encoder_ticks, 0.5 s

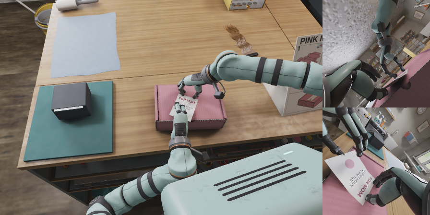R joints 102 54 -93 91 119 -44 2, 562 -61 947, 0 1 -100, 47 88 1, 29, tips 14 19 104, 17 61 105, 4 60 105. L joints 36 13 -53 124 -20 -94 85, 476 -7 971, 80 -7 -60, -60 3 -80, 29, tips 14 -15 104, 18 -56 105, 3 -56 105. Torso joints 212. Base. Camera 105 112 1606, 53 -8 -84, -13 -99 1
3203,2660,992,3087,3401,1553,2066,29,14,19,104,17,61,105,4,60,105,2455,2200,1445,3463,1824,984,3016,29,14,-15,104,18,-56,105,3,-56,105,212,0,0,2048

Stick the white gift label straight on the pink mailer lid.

3200,2658,991,3085,3398,1555,2064,31,11,17,104,17,61,105,4,61,105,2502,2196,1680,3467,2251,937,2885,26,11,-19,104,18,-57,105,4,-56,105,211,0,0,2048
